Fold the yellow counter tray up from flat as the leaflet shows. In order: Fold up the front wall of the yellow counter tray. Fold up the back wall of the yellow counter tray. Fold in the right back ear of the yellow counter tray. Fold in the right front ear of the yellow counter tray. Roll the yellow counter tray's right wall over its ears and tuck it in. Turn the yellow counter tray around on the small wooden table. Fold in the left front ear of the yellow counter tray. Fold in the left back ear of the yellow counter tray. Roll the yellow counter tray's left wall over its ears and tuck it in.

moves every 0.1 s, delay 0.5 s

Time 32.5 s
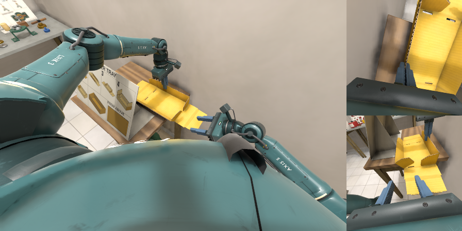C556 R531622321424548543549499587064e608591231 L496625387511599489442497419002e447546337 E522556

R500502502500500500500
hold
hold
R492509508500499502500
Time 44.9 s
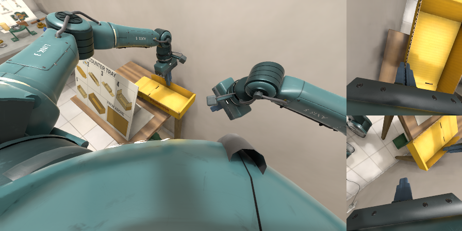C556 R543595326480591535452460578000e616553266 L501615382511599490441499419002e444538337 E522556

hold
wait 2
R511498492501504505500 L513497489
R522495485502507511500 L526494477
R527494481503509514500 L533492471500499500500
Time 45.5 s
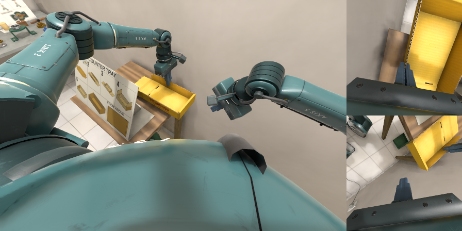C556 R543594325481592535452460578000e617553266 L500615382511599490441499419002e444538337 E522556

R526495482503509514500 L533493471500497499500
R523495484503509513500 L532495471499495499500
R520496486503509513500 L532496470499493500500
R513498491502508512500 L523498475500490500500e509493501
R507499495502507510500 L511499482500487500500e501491500
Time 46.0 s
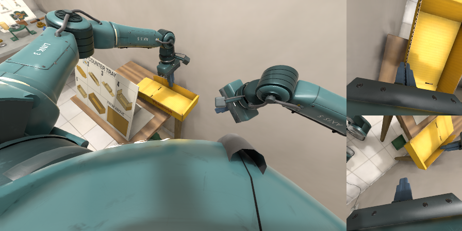C556 R549593321474588539462454580000e625554254 L507614376511599490441499419002e445536337 E522556

R502499498501504506500 L501499485499484499500
R501500500 L497499486499482499500
L494500486499482500500
L492500486499482501500
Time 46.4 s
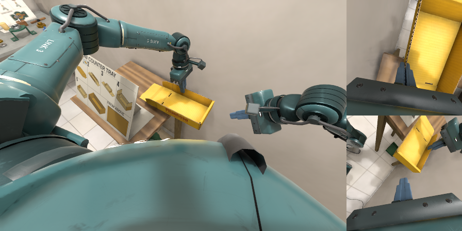C556 R558591315463580547483445582000e632554235 L521612364512599491449499414002e450533338 E522556

L492500488500482500500
L491499489500481500500
L491500489499482500500
L491500489499482500500
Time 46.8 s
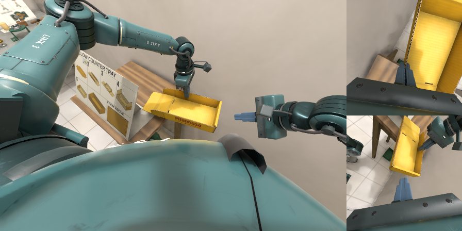C556 R559590314459577550491443581000e633554232 L522611357515599495471499404002e446530337 E522556

L491500489500482500500
L490499489500481501500
L491499489499481501500e492492498
L491500490499482500500
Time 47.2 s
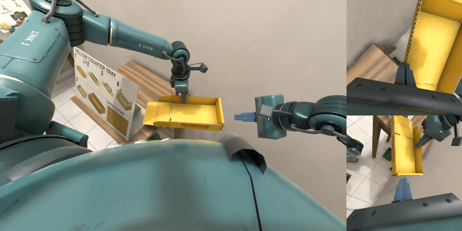C556 R559591314459577550491443581000e633554232 L518611352516599499498499400002e441528336 E522556

L492500490500482500500
L493500489500482500500
L494500488499482500500
L495500487499482500500
